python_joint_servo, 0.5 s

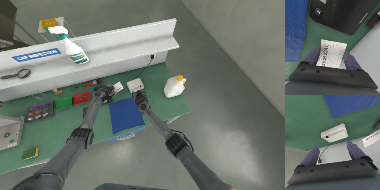R joints 28 -9 -47 47 12 -37 28, 619 75 150, 66 17 -73, -22 97 3, 89. L joints 24 12 -4 51 -16 -46 -38, 642 324 112, 47 1 -88, 71 59 38, 76. Torso joints 717. Base. Camera 220 5 977, 41 3 -91, 9 -100 0
right.servo_j([0.487, -0.166, -0.813, 0.828, 0.204, -0.641, 0.489])
right.gripper.move(0.089)
left.servo_j([0.426, 0.203, -0.072, 0.893, -0.273, -0.802, -0.655])
left.gripper.move(0.076)
torso.move(0.717)
base.move(0.000, 0.000, 0.000)

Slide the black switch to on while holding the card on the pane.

right.servo_j([0.486, -0.170, -0.816, 0.824, 0.208, -0.640, 0.490])
left.servo_j([0.422, 0.206, -0.068, 0.899, -0.277, -0.803, -0.654])
left.gripper.move(0.073)
base.move(0.021, -0.059, -0.096)
